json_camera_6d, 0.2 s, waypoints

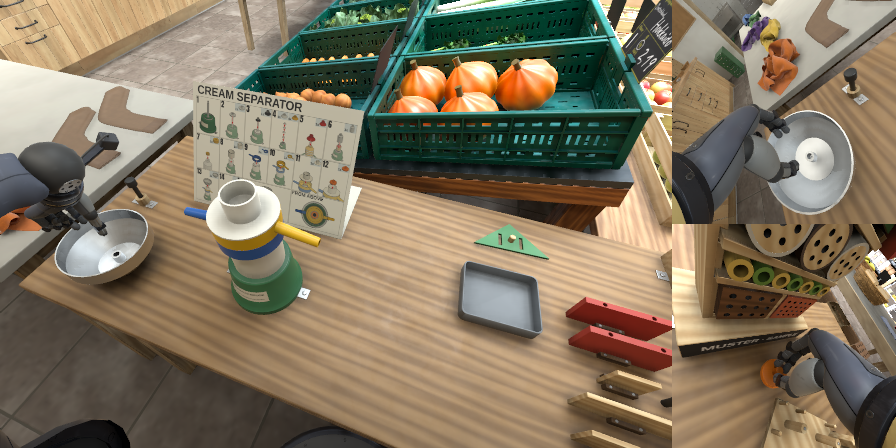R 816 212 569, 0 63 77, 92 -31 25, 6, tips 15 34 124, 24 56 125, 6 54 125, -10 40 59, -21 40 54. L -501 4 638, 0 64 77, 93 27 -23, 46, tips 15 -16 124, 23 -77 126, 6 -77 125, -9 -40 66, -21 -39 59. Base. Head 9 50. Camera 1405, 0 -64 -77
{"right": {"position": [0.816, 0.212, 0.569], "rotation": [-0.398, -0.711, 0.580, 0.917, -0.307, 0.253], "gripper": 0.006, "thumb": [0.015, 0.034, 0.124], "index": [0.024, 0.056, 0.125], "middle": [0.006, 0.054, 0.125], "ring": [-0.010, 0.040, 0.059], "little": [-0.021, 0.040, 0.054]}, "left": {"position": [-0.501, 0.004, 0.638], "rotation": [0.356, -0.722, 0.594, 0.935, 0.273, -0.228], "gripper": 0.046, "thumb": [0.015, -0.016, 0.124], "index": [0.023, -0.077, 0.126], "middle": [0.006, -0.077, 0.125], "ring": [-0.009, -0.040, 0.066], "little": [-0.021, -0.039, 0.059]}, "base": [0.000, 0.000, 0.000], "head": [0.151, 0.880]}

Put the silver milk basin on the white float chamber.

{"right": {"position": [0.782, 0.185, 0.548], "rotation": [-0.398, -0.704, 0.588, 0.918, -0.310, 0.249], "gripper": 0.000, "thumb": [0.016, 0.041, 0.122], "index": [0.023, 0.052, 0.124], "middle": [0.006, 0.051, 0.124], "ring": [-0.010, 0.041, 0.057], "little": [-0.021, 0.041, 0.052]}, "left": {"position": [-0.501, 0.018, 0.654], "rotation": [0.436, -0.693, 0.575, 0.900, 0.340, -0.272], "gripper": 0.046, "thumb": [0.015, -0.016, 0.124], "index": [0.024, -0.077, 0.126], "middle": [0.006, -0.076, 0.125], "ring": [-0.010, -0.040, 0.065], "little": [-0.021, -0.039, 0.059]}, "base": [0.000, 0.000, 0.001], "head": [0.153, 0.880]}
